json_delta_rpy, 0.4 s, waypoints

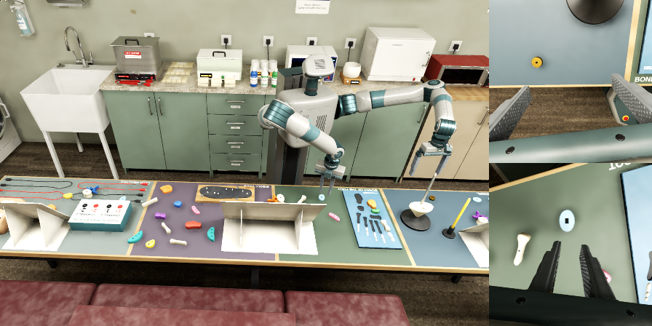R 453 -86 87, -4 2 -100, 70 71 -1, 31. L 564 399 167, 0 0 -100, -24 -97 0, 128. Base. Camera 1439 -879 1178, -74 28 -61, 34 94 2

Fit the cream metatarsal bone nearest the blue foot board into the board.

{"right": {"position": {"x": -42.6, "y": -101.3, "z": -29.5}, "rotation": {"roll": -1.2, "pitch": -2.1, "yaw": -11.7}}, "left": {"position": {"x": -0.2, "y": 0.1, "z": -0.1}, "rotation": {"roll": 0.1, "pitch": 0.0, "yaw": 0.0}}, "base": {"forward": -0.2, "left": 0.0, "turn_left": 0.0}}
